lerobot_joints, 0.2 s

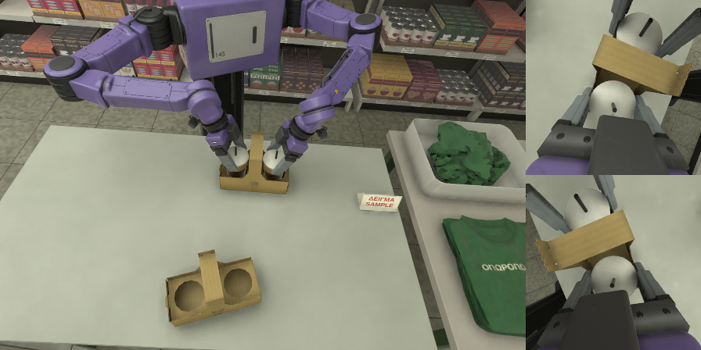R joints 87 60 92 122 -74 -78 34, 478 -132 111, 26 33 -91, 78 -62 0, 75. L joints 100 20 75 80 -37 -76 -31, 527 -31 111, -11 -41 -91, -97 25 0, 75. Torso joints 690. Base. Camera 981 -317 767, -51 28 -81, 40 91 7
{"right_j1.pos": 87.4, "right_j2.pos": 60.0, "right_j3.pos": 92.0, "right_j4.pos": 122.3, "right_j5.pos": -74.3, "right_j6.pos": -77.9, "right_j7.pos": 33.8, "right_grip.pos": 80, "left_j1.pos": 100.2, "left_j2.pos": 20.2, "left_j3.pos": 75.2, "left_j4.pos": 80.3, "left_j5.pos": -37.2, "left_j6.pos": -75.8, "left_j7.pos": -31.3, "left_grip.pos": 79, "t1.pos": 689.7, "forward.pos": 0.0, "left.pos": 0.0, "turn_left.pos": 0.0}

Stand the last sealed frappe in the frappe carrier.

{"right_j1.pos": 87.1, "right_j2.pos": 59.9, "right_j3.pos": 91.7, "right_j4.pos": 122.3, "right_j5.pos": -75.0, "right_j6.pos": -77.4, "right_j7.pos": 33.9, "right_grip.pos": 73, "left_j1.pos": 100.1, "left_j2.pos": 20.4, "left_j3.pos": 75.0, "left_j4.pos": 80.7, "left_j5.pos": -37.6, "left_j6.pos": -75.3, "left_j7.pos": -31.4, "left_grip.pos": 74, "t1.pos": 689.8, "forward.pos": 0.0, "left.pos": 0.0, "turn_left.pos": 0.0}
